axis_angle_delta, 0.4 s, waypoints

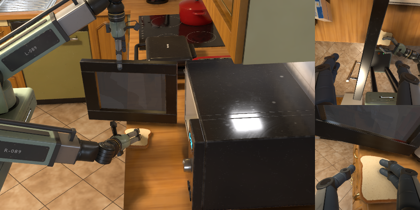R 504 190 19, 27 88 -40, 94 -16 30, 56, tips 0 -37 145, 12 36 146, -12 36 146. L 495 304 306, 0 0 -100, 0 -100 0, 126, tips 0 75 145, 12 -74 147, -12 -74 147. Camera 591 -953 904, 3 84 -55, 100 -5 -3

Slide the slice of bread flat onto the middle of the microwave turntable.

right position: -1.1 -0.4 -0.7; rotation: -0.14 -0.90 0.42 11.5; gripper: 5.5; thumb: 0.0 0.0 0.0; index: 0.0 0.0 0.0; middle: 0.0 -0.1 0.1
left position: 0.0 0.0 0.0
